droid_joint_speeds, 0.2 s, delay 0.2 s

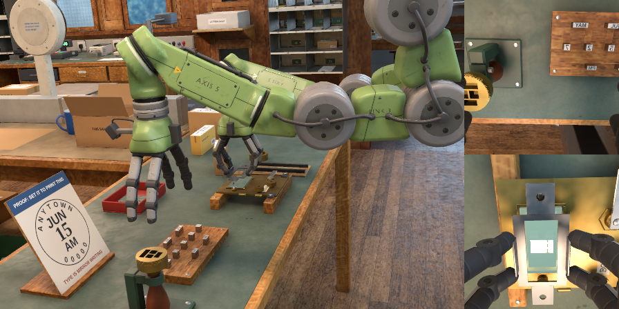R joints -2 -15 72 51 126 140 -52, 500 -180 77, 0 0 -100, -100 -1 0, 45, tips 18 -30 146, 18 31 146, -18 31 146, -18 -30 146. L joints 12 -16 93 41 75 -165 153, 483 285 185, 0 0 -100, 0 -100 0, 126, tips 18 74 147, 18 -74 147, -18 -74 147, -18 74 147. Torso joints 803. Base. Camera 55 1064 535, 33 -89 -30, -94 -33 -7

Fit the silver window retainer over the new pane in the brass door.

[-0.01, 0.03, -0.10, 0.02, 0.06, -0.08, 0.06, 0.76, 0.000, 0.000, 0.000, 0.000, 0.000, 0.000, 0.000, 0.000, 0.000, 0.000, 0.000, 0.000, 0.00, 0.00, 0.00, 0.00, 0.00, 0.00, 0.00, 0.00, 0.000, 0.000, 0.000, 0.000, 0.000, 0.000, 0.000, 0.000, 0.000, 0.000, 0.000, 0.000, 0.000, 0.000, 0.000, 0.00]
